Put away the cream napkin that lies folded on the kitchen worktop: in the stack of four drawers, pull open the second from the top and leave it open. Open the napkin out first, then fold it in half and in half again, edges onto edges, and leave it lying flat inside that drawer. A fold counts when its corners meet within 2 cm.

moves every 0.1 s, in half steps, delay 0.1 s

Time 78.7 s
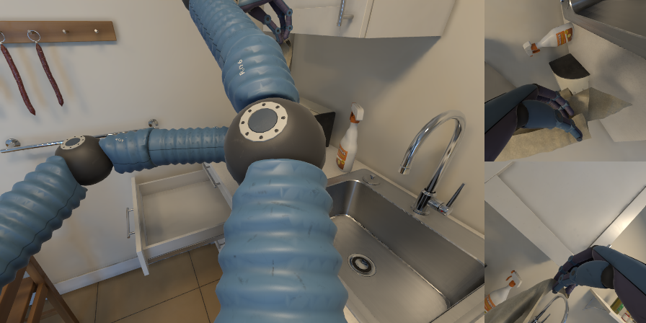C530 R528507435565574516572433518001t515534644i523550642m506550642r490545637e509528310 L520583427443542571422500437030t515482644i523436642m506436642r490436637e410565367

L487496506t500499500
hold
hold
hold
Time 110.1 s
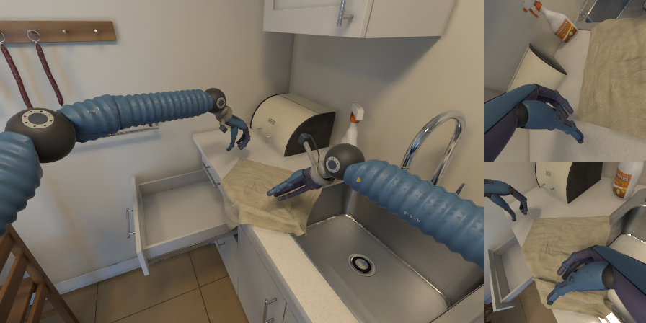C530 R525608394415553507540555573038t515515645i523568643m506568642r489568637e613569260 L494611471487598517410496457037t515485645i523433642m506433642r489432637e394549365

R495460534484536569500e503514503
R504454543483540574500e502516506
R512438553484544575500e499510509
R521434562480548579500e494512515 Le514518504
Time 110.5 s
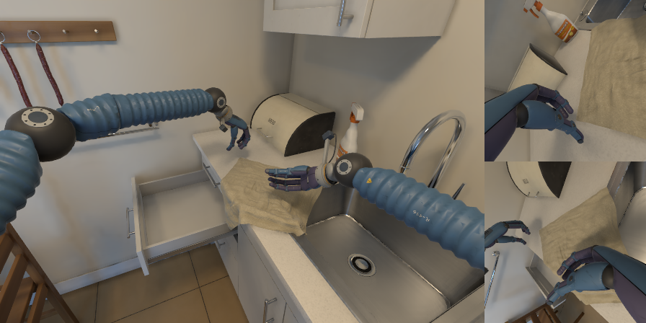C530 R525596403404506529522580556038t515515645i523568643m506568642r489568637e614570258 L494610471487598517410496457037t515485645i523433642m506433642r489432637e395548364

R532424574478550584500e491510522
R540418579477550586500e486508528
R549420581477552588500e484506533
R557430580476552591500e481510536
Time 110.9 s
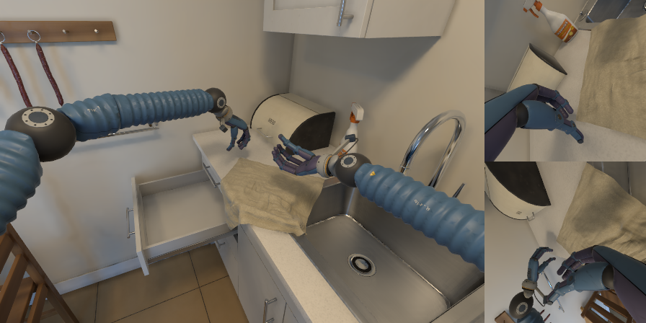C530 R534578421432462563486590540038t515515645i523568643m506568642r489568637e613570261 L494610471487598517410496457037t515485645i523433642m506433642r489432637e395548364

R566444577473550594500e478512541
R571456571474550596500
R575478559473550594500
R572494549472548592500e475508538
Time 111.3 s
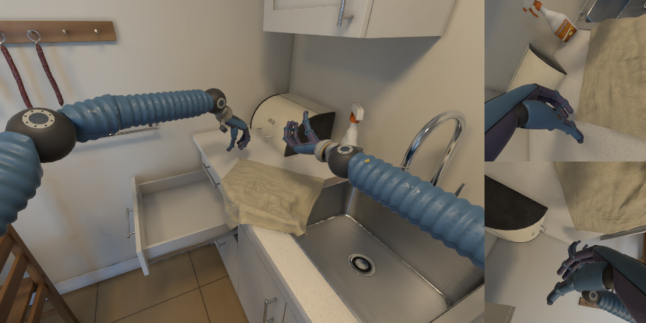C530 R553568439493450586442572537038t515515645i523568643m506568642r489568637e609570267 L494611471487598517410496457037t515485645i523433642m506433642r489432637e395548364

R568510538474546589500e476514540
R557528529474544585500e474512541
R549546519474544583500
R538548512474542579500
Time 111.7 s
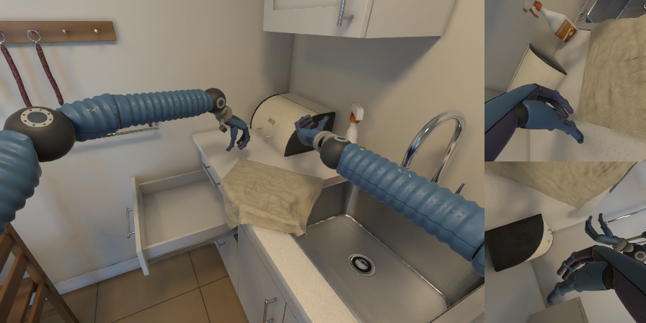C530 R570574447547481586421535550038t515515645i523568643m506568642r489568637e605570273 L494611471487598517410496457037t515485645i523433642m506433642r489432637e395548364

R528550501475540574500e476506534
R516554492475538570500e475500532
R506556487475538563500e475504532
R499550485478536558500e475504532
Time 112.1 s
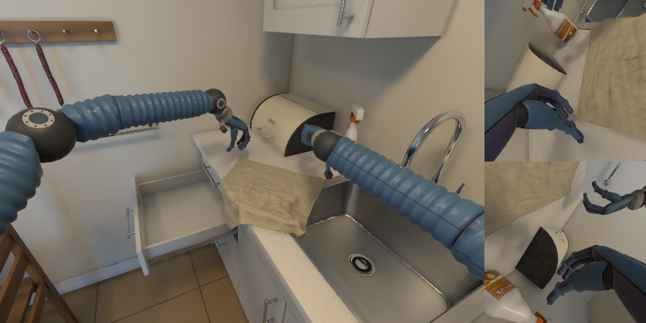C530 R577589446567528568428504569038t515515645i523568643m506568642r489568637e601571279 L494611472487598517410496457037t515485645i523433642m506433642r489432637e395548365

R491558480476534553500e476508529
R487542481478530548500e477502527
R481534477481528543500e479506526
R481538477481526536500e482512521
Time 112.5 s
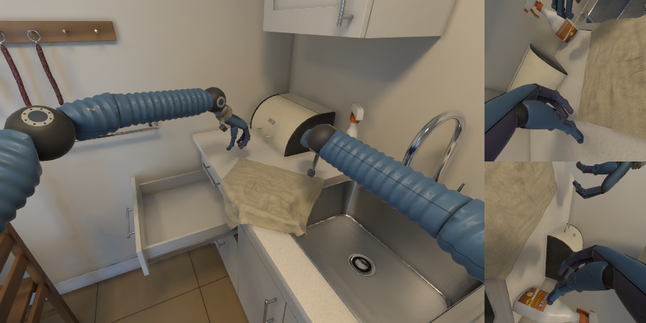C530 R575601441564563545447493585038t515515645i523568643m506568642r489568637e597570282 L494610472488598517410496457037t515485645i523433642m506433642r489432637e395547364

R479528482483522531500e481504519
R479516482486518526500
R483516481488516521500
R487516486491512516500
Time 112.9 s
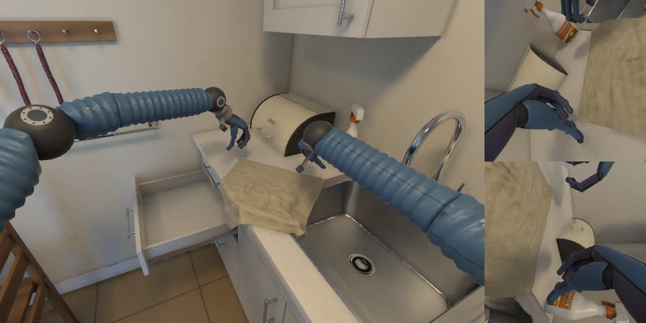C530 R570609436554580527463494592038t515515645i523568643m506568642r489568637e595570285 L494610471488598517410496457037t515485645i523433642m506433642r489432637e395547364

R490508491493508511500
R494502494496504506500
R496498495499502503500
hold
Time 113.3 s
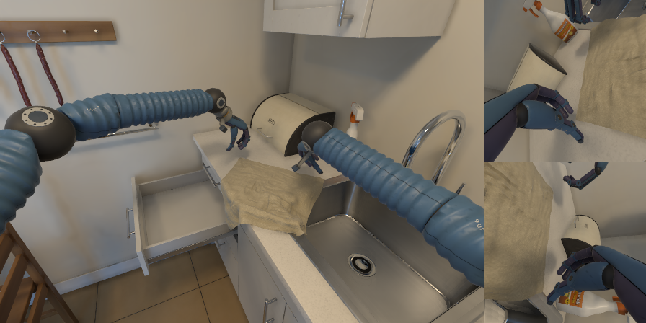C530 R569612435549585521468495595038t515515645i523568643m506568642r489568637e594571286 L494611472487598517410496457037t515485645i523433642m506433642r489432637e395547364

hold
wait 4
R499494496
hold
hold
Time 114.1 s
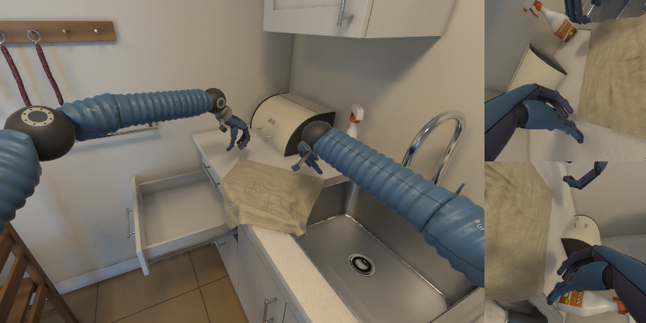C530 R569612434549585521468495595038t515515645i523568643m506568642r489568637e594571286 L494611471487598517410496457037t515485645i523433642m506433642r489432637e395547364

R499496498
hold
R500500500 L501500497503500501500
R504508505 L506506498507502502500
R508518512 L513514502513506502500e509528508
R512528517 L519524506522508503500e506534511
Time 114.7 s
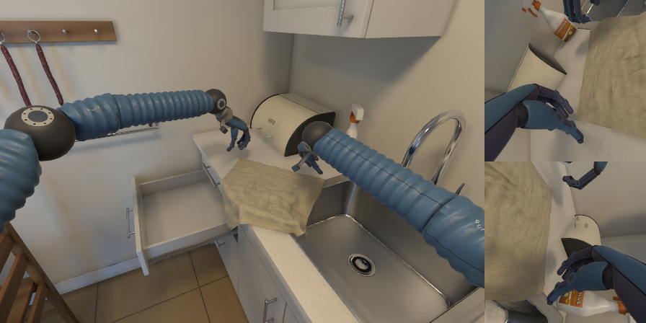C530 R569612435549585521468495595038t515515645i523568643m506568642r489568637e594572286 L494611472487597519410496457037t515485645i523433642m506433642r489432637e395547364

R513532521499500498500 L522536509528508503500e510528509
R513534521 L526538508531510504500e513528508
R512532517 L527536505531512504500e514532510
R509534514 L525538504527510504500e513542513
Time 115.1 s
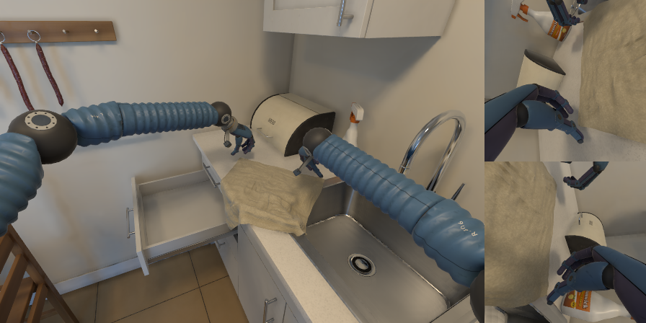C530 R572619440549585520468496595038t515515645i523568643m506568642r489568637e592575289 L499618475486592537407501462037t515485645i523433642m506433642r489432637e394550365

R506524511500500500500 L516534503520506504500e512538511
R501524502 L506534500511504502500
R499518498 L500524500
L499512496
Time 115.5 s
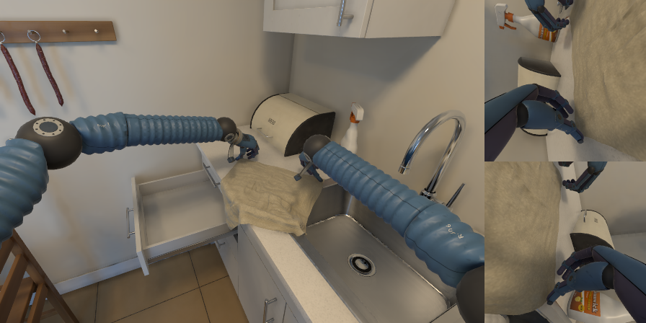C530 R574626442549585520468496595038t515515645i523568643m506568642r489568637e591579291 L503626477486585551405504468037t515485645i523433642m506433642r489432637e395554367

R499498498 L499500496
hold
hold
hold
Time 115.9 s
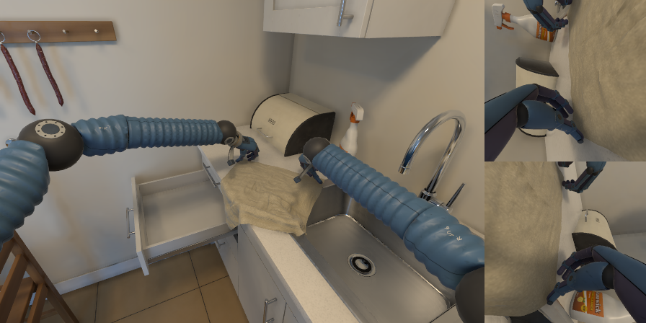C530 R574628442549585520468496595038t515515645i523568643m506568642r489568637e591580291 L503628477486585552405504468037t515485645i523433642m506433642r489432637e395555367

hold
hold
L501494496
hold
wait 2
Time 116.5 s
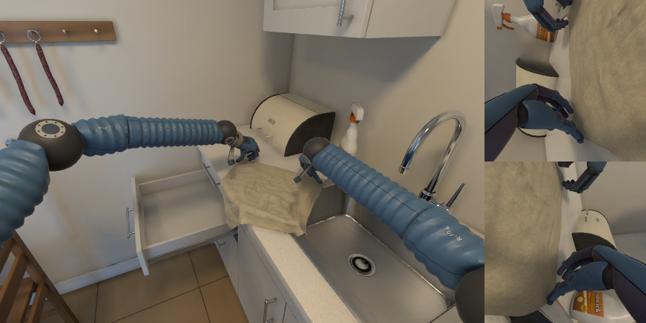C530 R574628442549585520468496595038t515515645i523568643m506568642r489568637e591580291 L504628477486585551405504468037t515485645i523433642m506433642r489432637e395555367

L499498498
R499500498497500499500 L504500501
R500506500495500498500 L510502503
R502512499 L507504502
R502512499 L502506499
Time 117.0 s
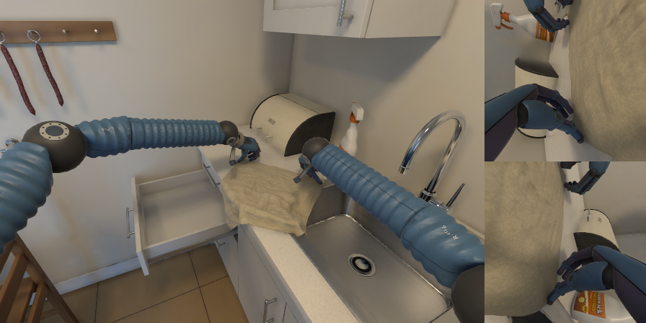C530 R574629442550585518468498595038t515515645i523568642m506568642r489568637e590580292 L505629477486585551405504468037t515485645i523433642m506433642r489432637e397557367

R504510499 L499504496
L499504498
R501506497 L500504500
Rt502501500
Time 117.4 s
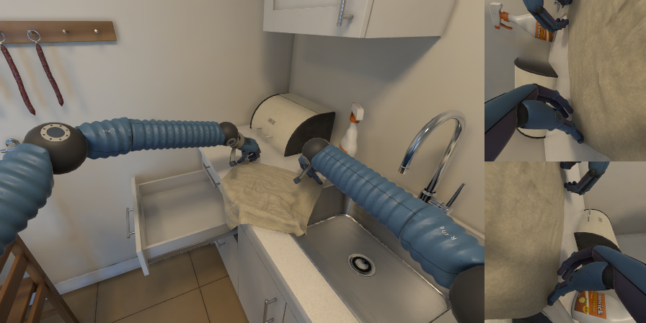C530 R574629442550585519468498595038t514514644i523567642m506568642r489568637e590580292 L505630477487585552405504468038t515485645i523433642m506433642r489432637e397558367

hold
Rt502501500 Lt500499500i500498501
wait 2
R503506501t503501500 L498502501
R501506508 L498502507499498503500t501499500
R501506516500498500500 L496502514i501497502
R499504528i500502501 L496500520500496500500
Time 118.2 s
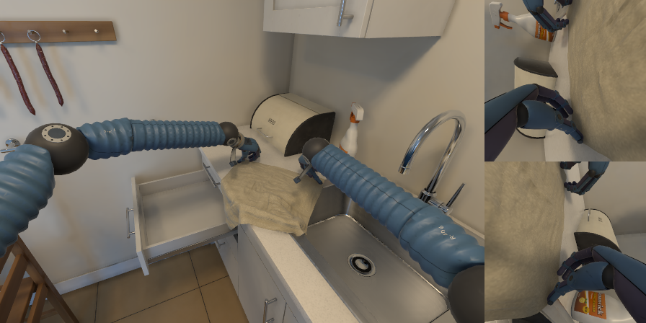C530 R574629443550585518468498595037t514515644i523566642m506568642r489568637e589581293 L505630478486585551405504468037t514485644i523434642m506433642r489432637e398558368

R499504534500496500500i500503501 L496498525500496500500
R498502537503496501500 L496496525501496502500i501496501
R497502535503496501500i500504501 L496494525501496502500
R499500534 L496494525501496502500
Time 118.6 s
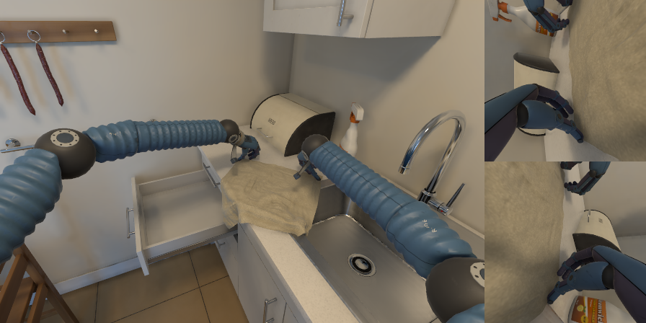C530 R574629450549585520466498594035t516516644i522565642m506568642r489568637e584582298 L505630483485585551406504466037t515484644i523433643m506433642r489432637e401562368

R497498535502496499500i501505501 L496492525500496500500
R497498535502496499500i501505501 L497490522500496500500i500499500
R497498535502496499500t500499500 L497492522500496500500i499502499
R499498534502496499500t499499500i501504501 L496494525503496501500
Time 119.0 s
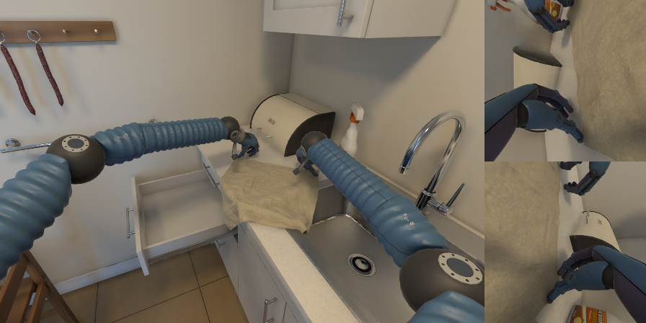C530 R574629458548585522463497593036t517516644i523568642m506568642r489568637e577584303 L504629489483585550407503463038t515484644i524430643m506433642r489432637e405565368

R499498534503496501500i501502501 L495496527503496501500
R500498536503496501500t499499500 L496498525500496500500i500501500
R500498530t499500500 L496498520
R499498522i500501500 L497496516
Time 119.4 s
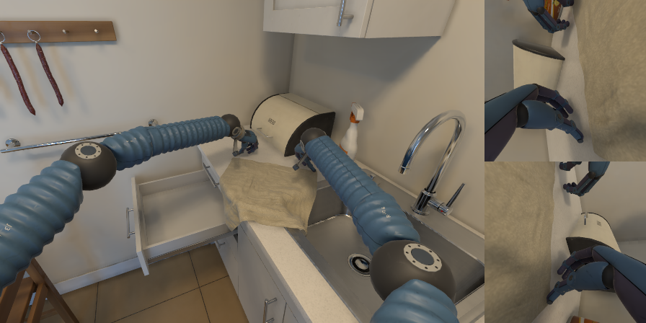C530 R574629466547585524461496592038t516515644i523569643m506568642r489568637e567586309 L503629495481585549408503460037t515484644i523432642m506433642r489432637e411570368

R499498511499498498500 L498496507502498499500
hold
hold
R499498496 L500494494501500502500
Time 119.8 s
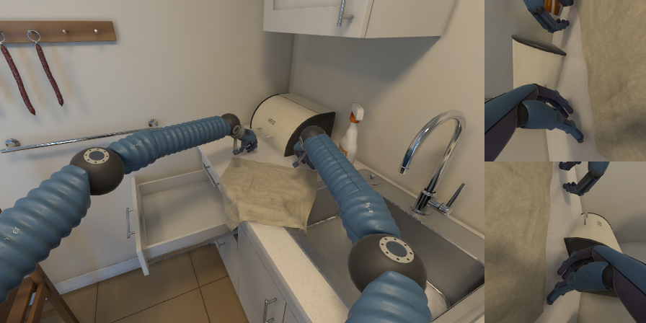C530 R574629469547585524460496591038t515515644i523568642m506568642r489568637e561587313 L503629498481585549409503459037t515484644i523433642m506433642r489432637e414573368

hold
Ri501501501
R498492494 L496490495
R497480492 L496476495
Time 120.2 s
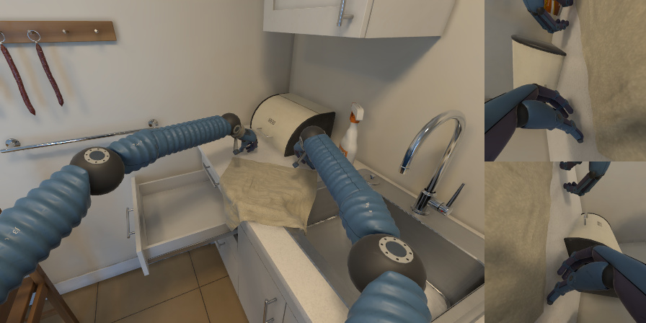C530 R574629469547585524460496591038t515515644i523568642m506568642r489568637e561587313 L503629497480585549409503459037t515484644i523433642m506433642r489432637e414573368

R496470482 L494468481
R491470463503498501500i499499499 L486474454501500497500
R488480447503496501500 L475484433
R486490441i499499499 L471492423501500497500e425446496
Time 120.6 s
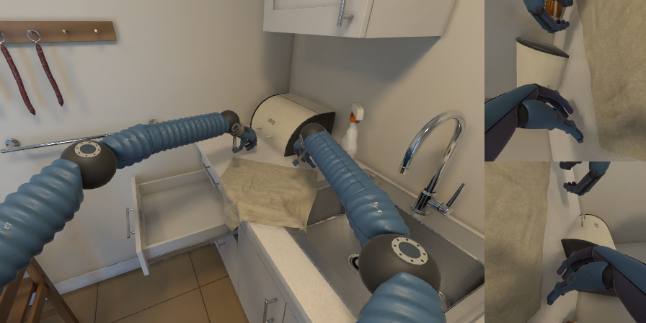C530 R573626466547585525459496591038t515515644i524569643m506568642r489568637e567585309 L502625494481585550409503459037t515484644i523433642m506433642r489432637e407567368

R486500448500496500500e545502472 L475500428501502496500e442456497
R491508456 L481508445e461480498
R494512470 L488516466e479512505
R495518485 L494522483e493534511
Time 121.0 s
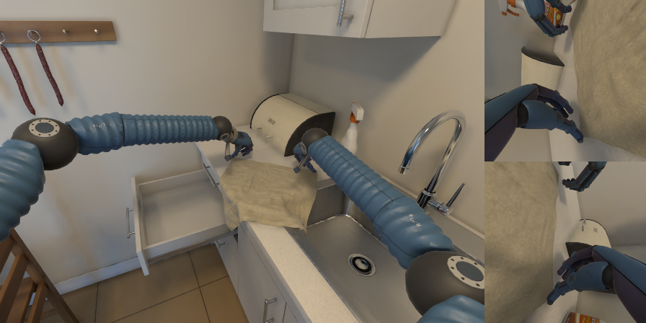C530 R571626456547584527457495590038t515515644i523568642m506568642r489568637e580584300 L497625480483584551408506460037t515484644i523433642m506433642r489432637e392554367

R498518494 L496522495e504538511
R499508498 Le507532508
hold
L498496494
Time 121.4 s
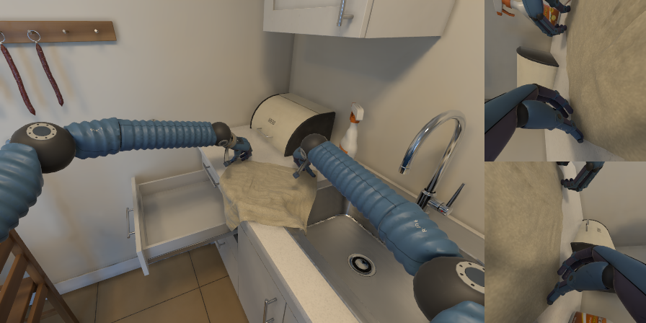C530 R570629455546585527457495590038t515515644i523568642m506568642r489568637e582585299 L496629479483585550409506460037t515484644i523433642m506433642r489432637e389558368

R499496496
R499498496 L499498498
R499502498501498502500 L501504497
R499504498 L501506497
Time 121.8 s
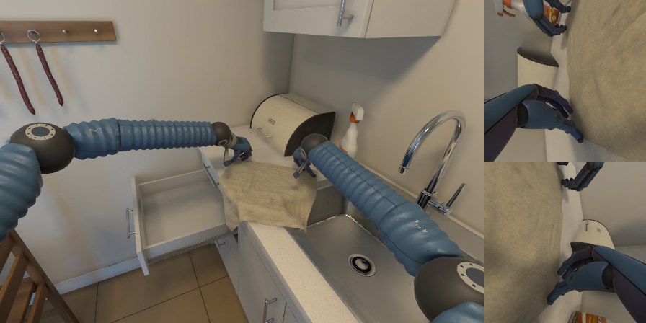C530 R570629454546585527457495590038t515515644i523568642m506568642r489568637e582585299 L496629478483585550409506460037t515484644i523433642m506433642r489432637e389558368

hold
hold
hold
R501500502 L501502504
R504502507i501500501 L503504509
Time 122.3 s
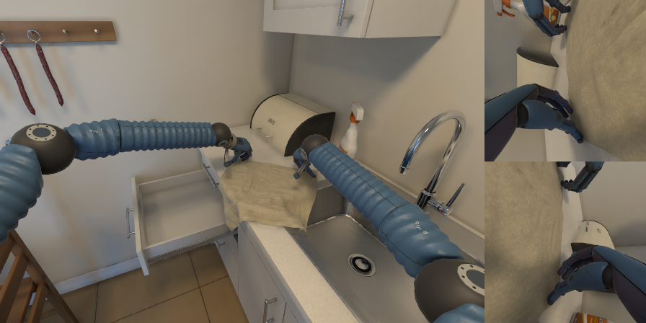C530 R570630454545585527456494590038t514515644i523568642m506568642r489568637e582586299 L496630478483585551409506460037t515485644i523433642m506433642r489432637e389558368

R508502516i501500501 L507504521
R511502526 L511502532i501497501
R513504532t501501500 L516502541
R514504535 L517502545e565550505
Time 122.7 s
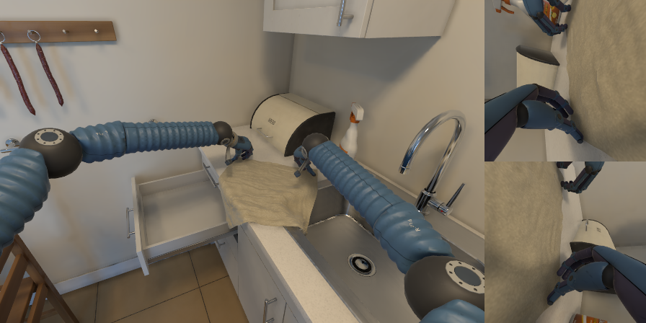C530 R571630458545585527456494590036t514515644i523565642m506568642r489568637e579586302 L498630482483585550408506460036t515485644i523434642m506433642r489432637e393562369

R515502537i501504501 L516504547t501500500i501496501e573552503
R514502535i501505502 L516504545
R512502530t502500500 L512502536
R509504520i500505502 L508504525i500496501
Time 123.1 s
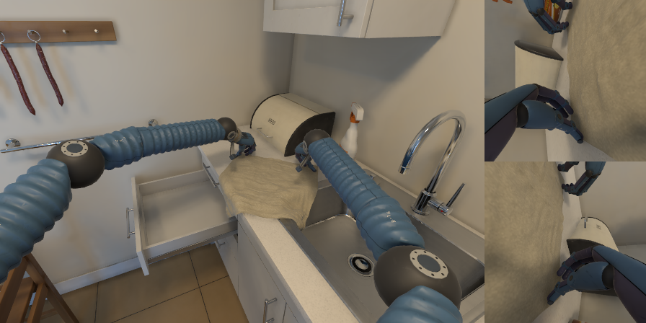C530 R574630465545585527456494590036t515516644i523565642m506568642r489568637e569588308 L501630492483585550408506460037t515485644i523434642m506433642r489432637e404570369

R505504509i500506501 L505504513i500495502
Ri500506501
L499504498
hold
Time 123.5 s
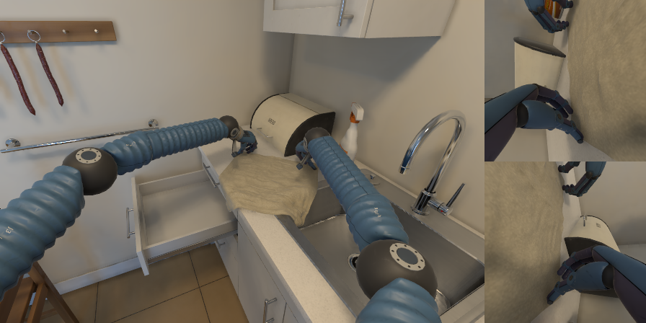C530 R575630468545585527456494590037t515516644i523568642m506568642r489568637e565589311 L503630496483585550408506460037t515485644i523433642m506433642r489432637e409574369

Rt500499500i501503501 Li501495501
hold
hold
Ri501502501
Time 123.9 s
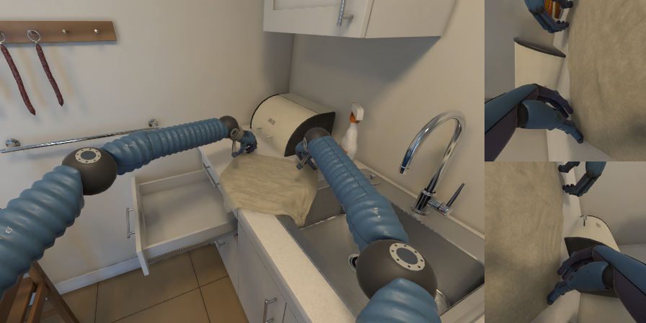C530 R575630468545585527456494590038t515515644i523568642m506568642r489568637e565589311 L503630496484585551408506460037t515485644i523433642m506433642r489432637e409574369

hold
Li502495502
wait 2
Ri501502500
hold
Rt500501500
R501496496 L499496498
R499484496i501501501 L499486496
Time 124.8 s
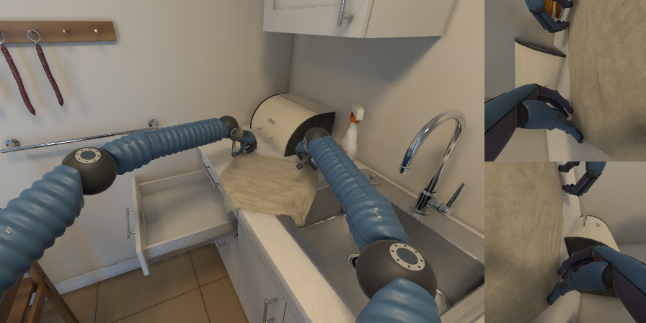C530 R575630468545585528456494590038t515515644i523568642m506568642r489568637e565589311 L503630496484585551409506460037t515485644i523433642m506433642r489432637e409574369

R499478498497500499500 L503480490499498503500i500496501
R499478498497502497500i500499500 L506480481i500499500
R501484496i499498499 L506484479t499500500i499503499
Rt500499500 L498492488501500502500i499504499
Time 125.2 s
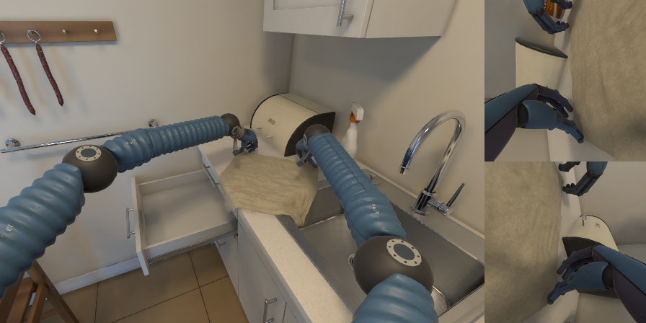C530 R576627469546585526457496590038t515516644i524569643m506568642r489568637e563587312 L504628495482585550409505459040t515485644i524428644m506433642r489432637e409571369

hold
hold
L501496496
hold
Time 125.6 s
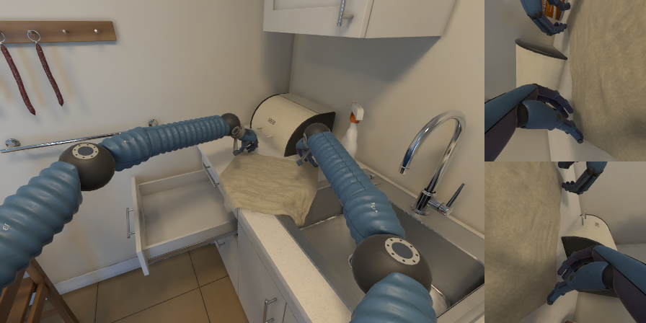C530 R576627469546585525457496590038t515515644i523568642m506568642r489568637e563587312 L504627494482585550409504459038t515485644i523432643m506433642r489432637e409570369

hold
R498496494 L500494494
hold
hold
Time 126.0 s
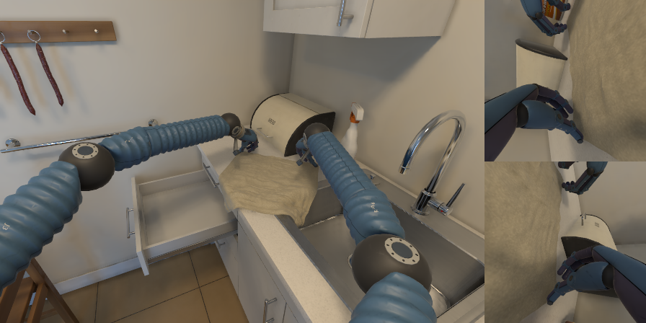C530 R576627469547585526457496590038t515515644i523568642m506568642r489568637e563586312 L504627494482585550409504459038t515485644i523432643m506433642r489432637e408570369

hold
R498500494 L499500496
R500508494 L497510497
R501516496 L497518499
R503518497500498500500 L497516499
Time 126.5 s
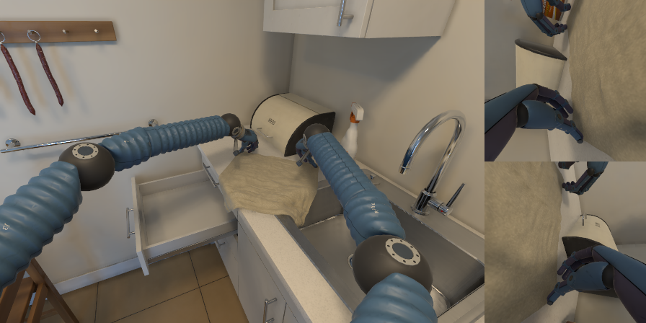C530 R576628469546585526457496590038t515515644i523568642m506568642r489568637e563587312 L504628494482585550409504459038t515485644i523432643m506433642r489432637e408571369

R503514497 L501506496
R503510497
Li500501500
R502508495i501500501
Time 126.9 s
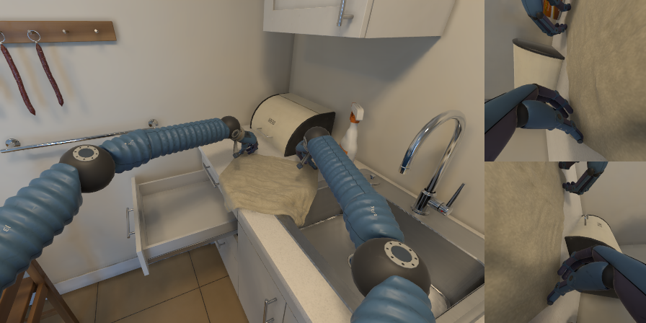C530 R576630469546585526456496590038t514515644i523567641m506568642r489568637e563589312 L503630494482585550409504459038t515485644i523432643m506433642r489432637e408572369

Rt501501500 L499504498i501501499
Ri501501502
hold
hold
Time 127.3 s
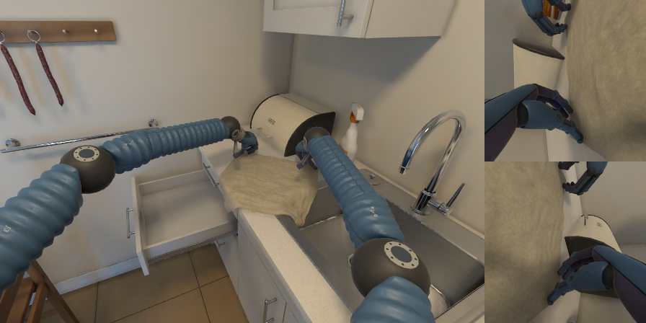C530 R576630469546585527456496590037t515515644i523567642m506568642r489568637e563589312 L504630494482585550409505459038t515485644i523432642m506433642r489432637e409572369

hold
Rt500502500i501498501m500497500r500498500 Lt500498500i500501501m500502500r500502500
R501508497497502497500t500505501i500498500m500498500r500494500 L501502496t500499500i500499501m500501500r500504500
R499506496t500510501i500495499m500497499r500494500 L502504495499500503500t501493501i500502500m500502499r500505500
R497508497t501515501i500492498m500496499r500495500 L502504495t501488501i500506499m500503499r500504500
R497506497t501512500i500492498 L504504494t501486501i500507499m500504499r500503500
